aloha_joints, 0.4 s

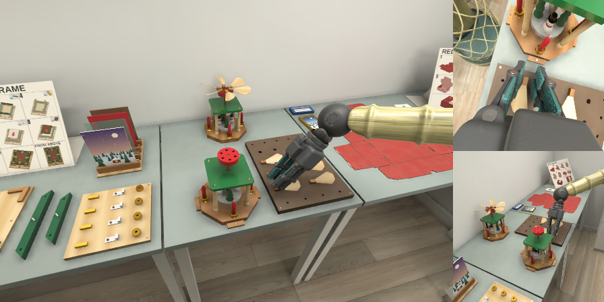R joints 113 47 62 118 -51 -54 -62, 601 -64 71, -21 50 -84, 92 39 0, 24. Torso joints 538. Camera 133 14 575, 74 13 -66, 17 -99 0
[1.971, 0.828, 1.077, 2.053, -0.889, -0.942, -1.078, 0.21, 0.538]

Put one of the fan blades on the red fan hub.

[1.952, 0.818, 1.060, 2.045, -0.906, -0.929, -1.098, 0.21, 0.538]
